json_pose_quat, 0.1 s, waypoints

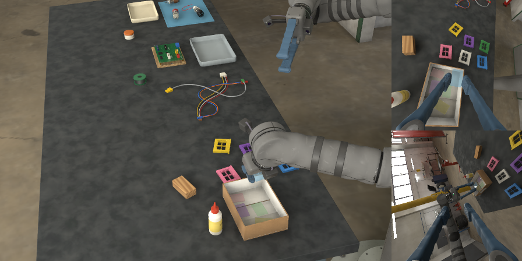R 513 -21 1165, 46 81 -35, -22 -28 -93, 40. L 629 186 956, -5 -56 -83, -98 -14 15, 28. Camera 888 1160 1852, -8 -80 -60, -99 14 -5
{"right": {"position": [0.513, -0.021, 1.165], "rotation": [0.553, -0.790, 0.230, -0.132], "gripper": 0.040}, "left": {"position": [0.629, 0.186, 0.956], "rotation": [0.241, 0.737, -0.609, 0.164], "gripper": 0.028}}

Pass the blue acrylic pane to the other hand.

{"right": {"position": [0.518, -0.032, 1.161]}, "left": {"position": [0.615, 0.157, 1.006], "rotation": [0.373, 0.749, -0.538, 0.100], "gripper": 0.022}}
